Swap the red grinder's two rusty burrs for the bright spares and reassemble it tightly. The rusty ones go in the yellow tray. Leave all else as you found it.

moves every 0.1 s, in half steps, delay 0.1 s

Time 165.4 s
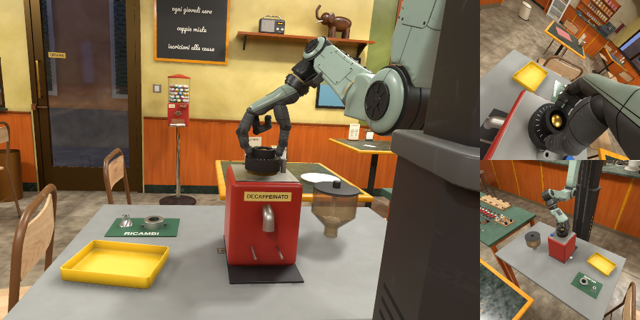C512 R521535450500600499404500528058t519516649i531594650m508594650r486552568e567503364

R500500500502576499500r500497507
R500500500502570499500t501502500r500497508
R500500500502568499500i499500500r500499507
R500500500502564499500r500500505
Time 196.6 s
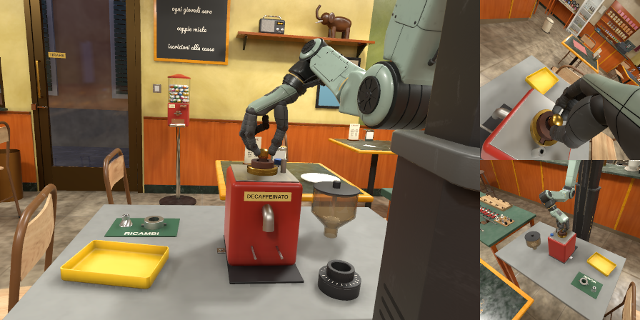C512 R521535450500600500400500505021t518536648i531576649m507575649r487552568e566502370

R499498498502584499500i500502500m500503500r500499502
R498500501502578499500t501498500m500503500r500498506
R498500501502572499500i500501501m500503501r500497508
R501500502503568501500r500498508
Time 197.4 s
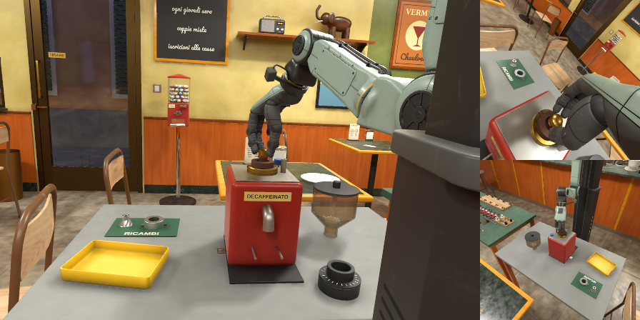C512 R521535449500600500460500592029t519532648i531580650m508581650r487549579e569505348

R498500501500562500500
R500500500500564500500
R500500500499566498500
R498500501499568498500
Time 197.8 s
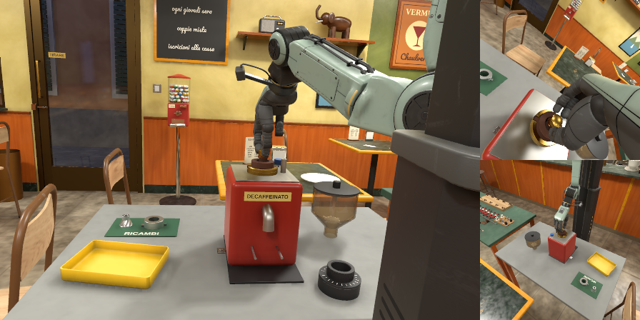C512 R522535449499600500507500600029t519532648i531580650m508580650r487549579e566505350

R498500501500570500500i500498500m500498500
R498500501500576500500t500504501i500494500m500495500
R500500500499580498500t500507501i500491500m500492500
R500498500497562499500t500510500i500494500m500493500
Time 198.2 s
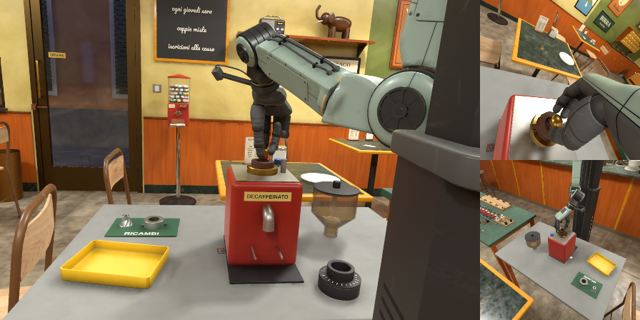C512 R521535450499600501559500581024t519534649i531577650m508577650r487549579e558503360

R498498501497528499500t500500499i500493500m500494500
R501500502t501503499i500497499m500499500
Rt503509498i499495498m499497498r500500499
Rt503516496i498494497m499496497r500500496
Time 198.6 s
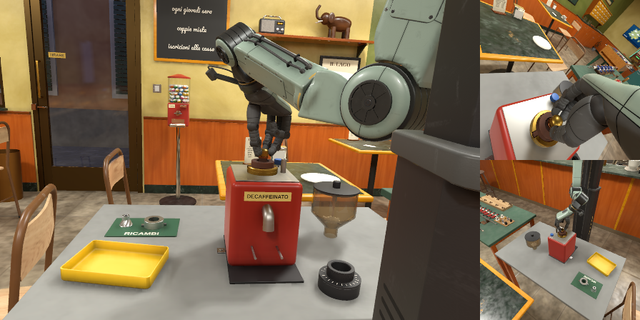C512 R521535450500600500574500567018t518535649i531572651m508572650r487549579e555502363

R500500500500478500500t503519495i498493497m499495497
R500500500500442500500r500500496
R503500501500422500500t502516496i499492498r500500497
R503500501501424502500r500500497
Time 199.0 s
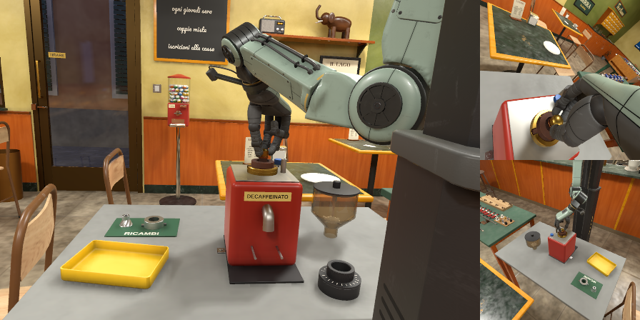C512 R521535449501600500552500585016t519537649i531573650m507571649r487549575e561504356

R503500501501428502500r500501497
R501500502500430500500
R500500500500434500500i498491497r500501497
R500500500501438502500
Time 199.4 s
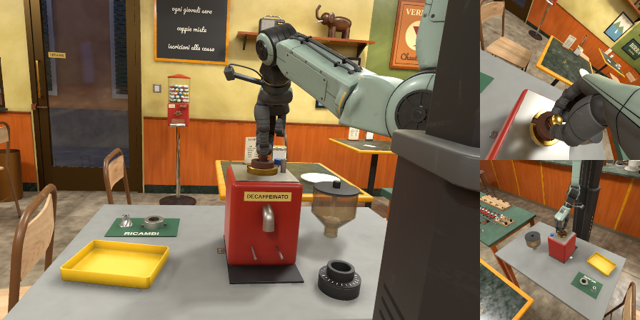C512 R521535450501600499500501600015t519537649i531572650m507571649r487550572e568505349

R500500500501440502500r500501497
R502500499501440502500
R500500500501438502500
R500500500500438500500t501515496m500496499r500501499
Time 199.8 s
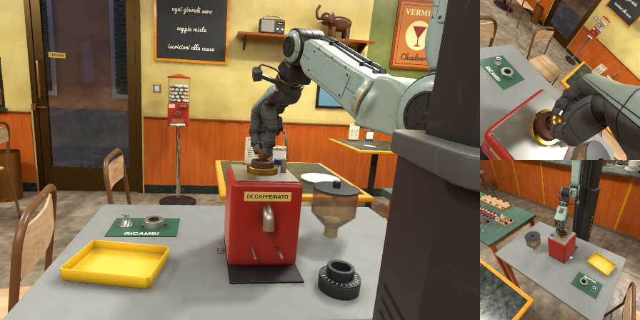C512 R521535450500600500455500590015t519538649i531573650m507571649r487551568e569505349

R500500500498436501500
R501500502498434501500
R501500502500430500500
R500502500500424500500
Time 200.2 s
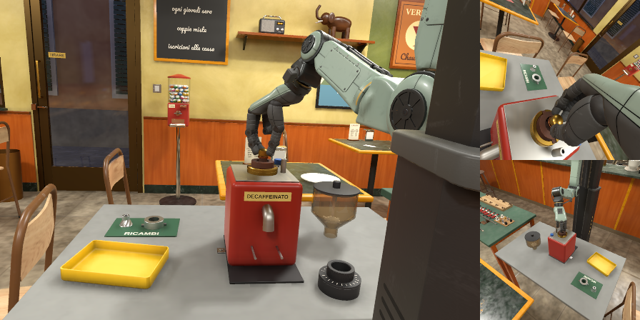C512 R521535450500600500418500557015t518538649i531573650m507572649r487552568e567504358

R500502500498420501500
R500502500497414499500
R500502500497410499500t501513496i499492497
R502500499498436501500t501506498i499496499m500498499
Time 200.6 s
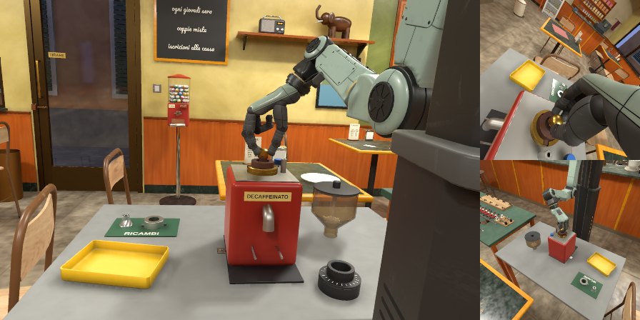C512 R521535450500600501400500498015t518538649i531573650m507572649r487552568e565500376

R502500499498474501500t501500500i500501500m500501500
Rt500499500
R501500497499502498500i500501500m500501500
R500500500499530498500t500499500m500501500
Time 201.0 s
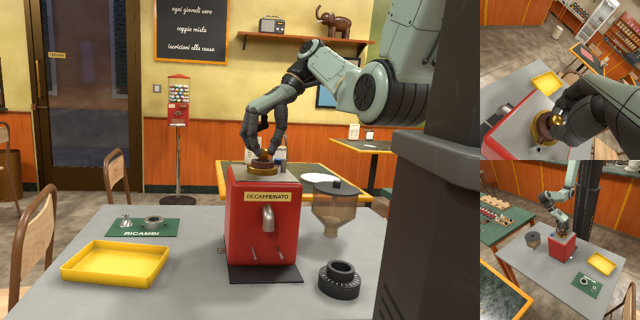C512 R521535450499600500402499478019t518536649i531574650m507573650r487552568e564499379

R500502500499568498500t500498500i500502500m500502500
R501500497500586500500t500494500i500506500m500506500r500499502
R501498497503586501500t501495500i499508499m500507500r500498506
R500498500502582499500t501497500i499505499m501505500r500499506
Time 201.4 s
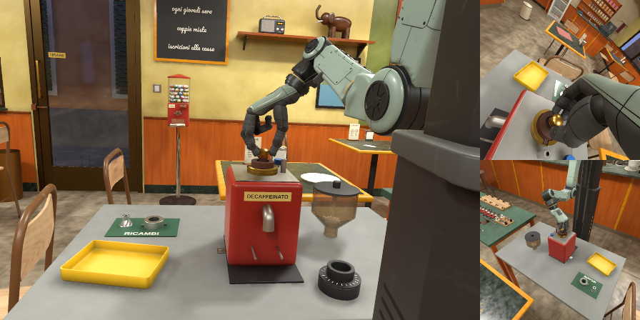C512 R521535450500600499404500527026t518533649i531578650m507577650r487551569e567503364

R498500501502574499500t501500500i500501500r500499507
R498500501502570499500r500499506
R500500500502568499500r500499505
R500500500502564499500t501500500r500499503
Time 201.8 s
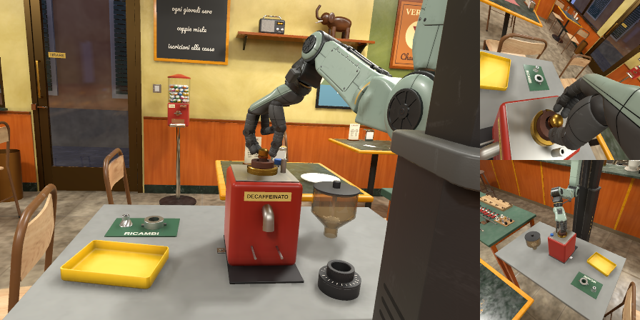C512 R521535450500600499433501574030t519531649i531581650m508581650r487549577e568505352

R500498500502562499500
R500498500502562499500
R498500501502562499500
R498502501502562499500
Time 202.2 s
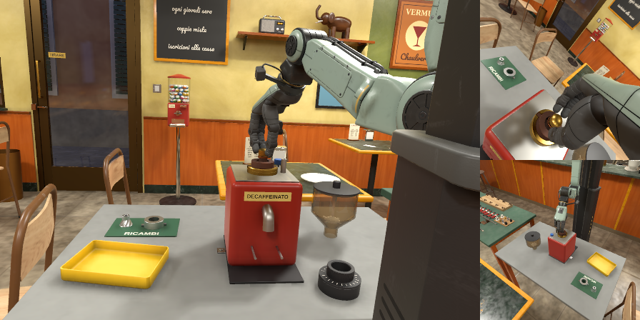C512 R522535450500600500475500597030t519531649i531581650m508581650r487548579e568505348

R498500501500564500500
R500500500500566500500
R500498500500568500500
R500500500499570498500t500503500i500496500m500498500
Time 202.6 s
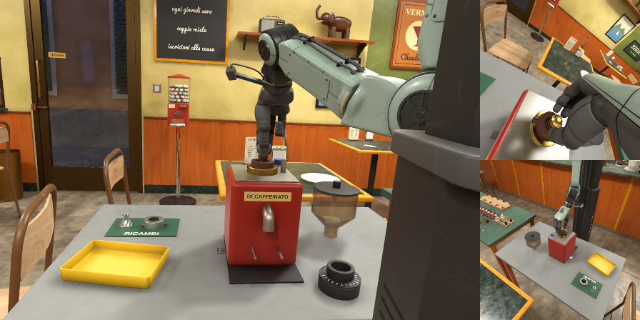C512 R522535450500600500524500597030t520531649i531581650m508581650r487548579e565505353

R498500501499578498500t500507500i500493500m500494500
R498500501497580499500t500510500i500490500m500491500
R498500501497552499500i500493500m500490500
R499500503499518498500t501499499i500494499m500495500
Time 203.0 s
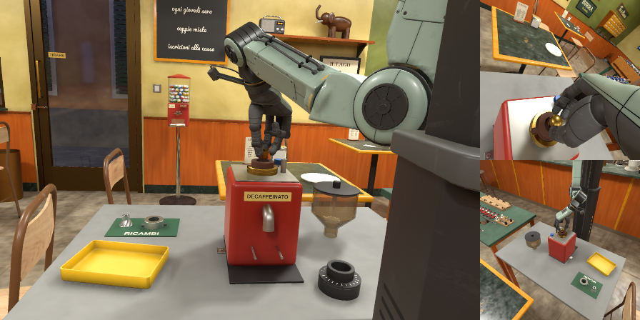C512 R521535449500600500572500570019t518536649i531573651m508574650r487548579e555502362

Rt502505499i499496499m500500499
R500500500498500501500t503512497i499495498m499498498r500500499
Rt502518496i498494498m499496498r500500496
R500500500500496500500t502514496i499495498
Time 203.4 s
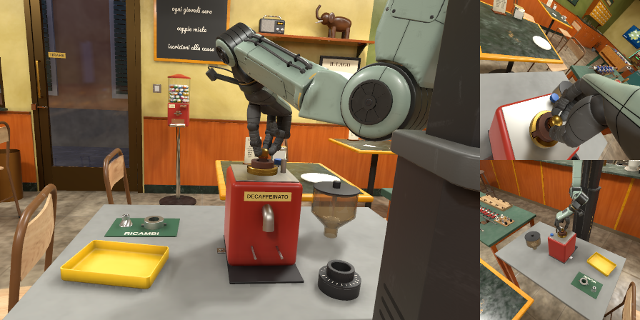C512 R521535450500600500574499567017t519535649i531572650m508572649r487548579e555502363

R501500502500466500500i499494498r500500496
R503500501498432501500t502512497m500497499r500500497
R502500499501422502500t502514496i499493498m500496498r500500497
R502500499501426502500t502516496m500496498r500501497
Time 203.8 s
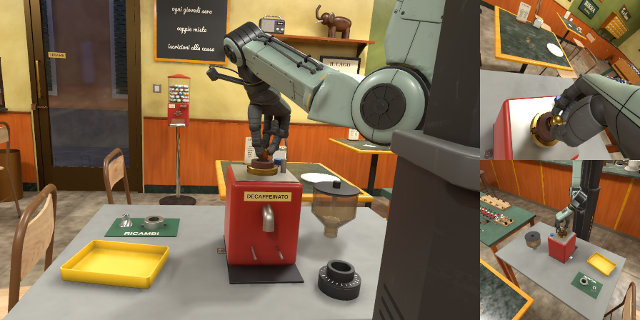C512 R521535450500600499548500588016t519537649i531572650m508572649r487548574e562504355

R500500500500428500500t502517496i498491498m500495498r500501497
R500500500500432500500i498491497r500501497
R500500500501436502500r500501497
R502500499501438502500t501516495
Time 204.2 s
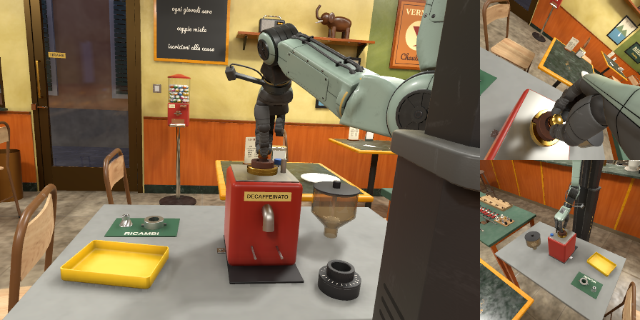C512 R521535450501600499497501600015t519537649i531572651m508572649r487550570e568505349

R502500499501438502500
R500500500501438502500r500502499
R500500500500440500500
R500500500500438500500
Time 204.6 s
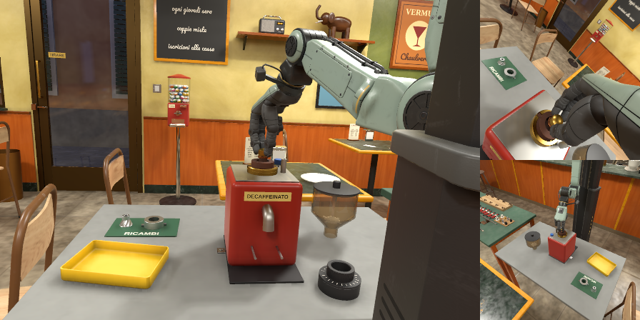C512 R521535450500600500457500590015t518538649i531572650m508572649r487551568e569505348

R500500500500434500500
R500500500500432500500
R500500500498430501500
R500500500498424501500
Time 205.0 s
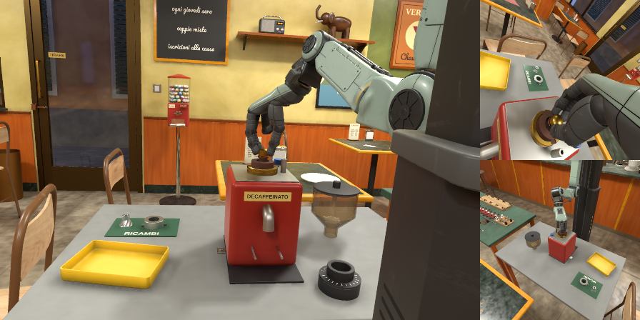C512 R521535450500600501416500554015t518538649i531572650m508572649r487552568e567504359

R500500500499418498500
R500500500499412498500
R500500500498414501500t502512497i499493498m500496498
R502500499498448501500t501504499i500498499m500498499
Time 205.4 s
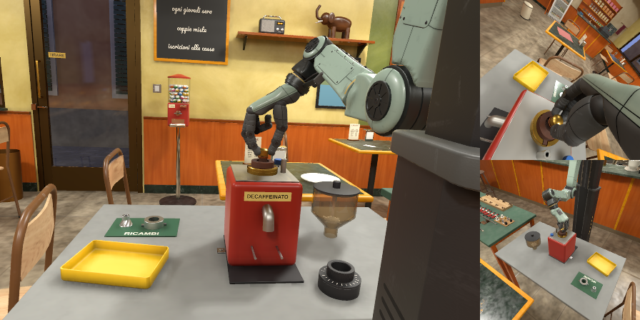C512 R521535450500600501400500493015t518538649i531572650m508572649r487552568e565500377

R502500499t500499500i500501500m500501500
hold
R499500498500508500500t500499500i499501500m500501500
R500500500500540500500t500499500m500501500
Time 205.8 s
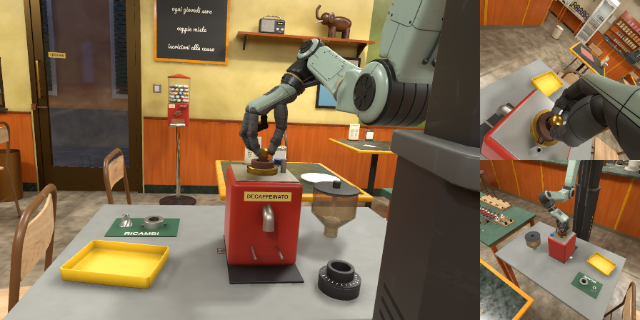C512 R521535450500600500402500479019t517536649i531574650m508573650r487552568e564499379

R500500500499574498500t500497500i500503500m500503500
R502500499500588500500t501494500i500507500m500507500r500498503
R501498497502586499500t501496499i500507499r500499506
R499498498502580499500t502498500i500504500r500499506
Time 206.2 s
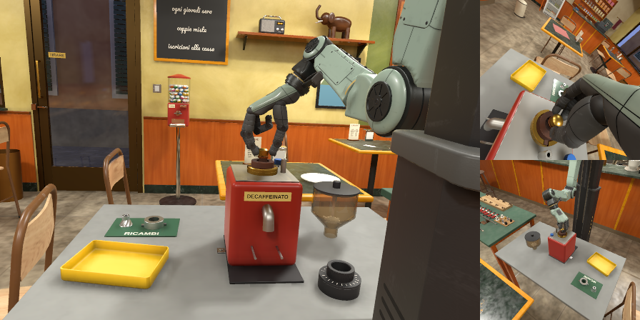C512 R521535450500600499405500531027t518532649i531578650m508578649r487551569e567503363

R498500501503574501500i500501500r500499507
R499500503503570501500r500498505
R501498502502566499500t500501500r500498505
R500498500502564499500
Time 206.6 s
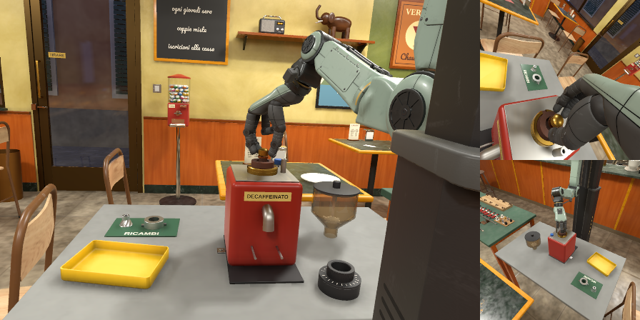C512 R521535450500600499431500572031t519531649i531581650m508581650r487549577e568505353

R499500498502562499500
R500500500502562499500
R498500501502562499500
R498500501500562500500
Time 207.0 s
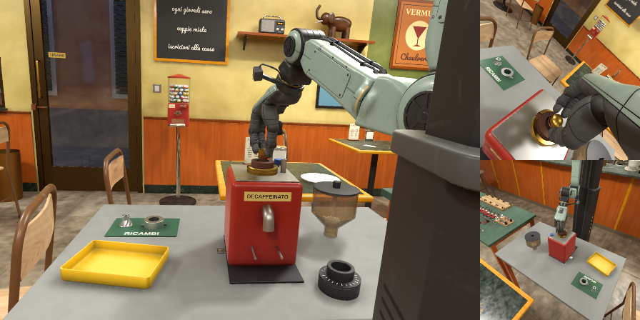C512 R521535450500600500478500598030t519531649i531581650m508581650r487548579e568505348

R500500500500564500500
R500500500499568498500
R498498501499572498500t500501500i500499500
R498500501500576500500t500504500i500495500m500497500
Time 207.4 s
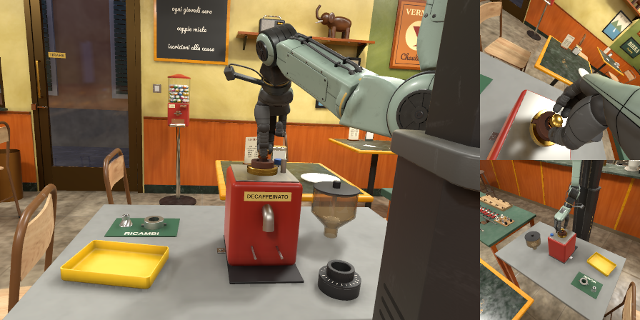C512 R521535449500600500528500596030t519531649i531581650m508581650r487548579e564504354

R498500501500580500500t500508500i500492500m500493500
R498500501497570499500t500510500i500490500m500490500
R498498501497540499500t500501500i500494500m500490500
Rt501498499i500498499m500495500
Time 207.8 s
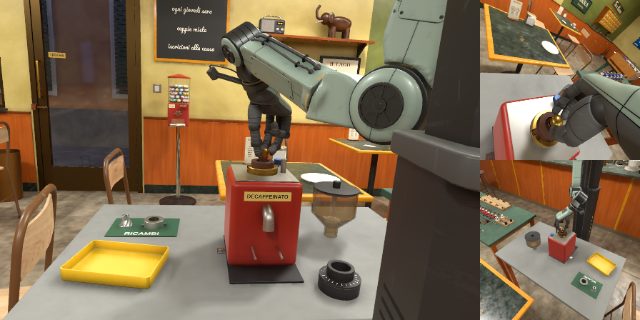C512 R521535450500600501573500568018t518537649i531573651m508574650r487548579e555502363

Rt502507498i499496499m500499499
Rt502514497i499495498m500498498r500500497
R500500500500486500500t501515497r500500496
R500500500500452500500i499495498m500497498
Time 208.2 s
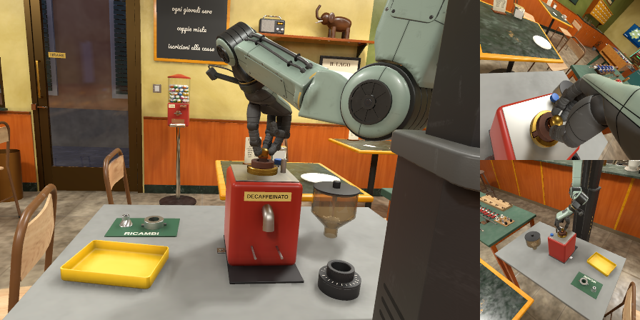C512 R521535450500600500573500568016t519537649i531572650m508573650r487548578e555502362

R502500499500426500500t501512497i499494498m500496498r500500496
R503500501500422500500t502513497i499493498m500495498
R503500501500426500500t502514496m500494498r500500497
R500500500501430502500t501516496i498492498r500501497
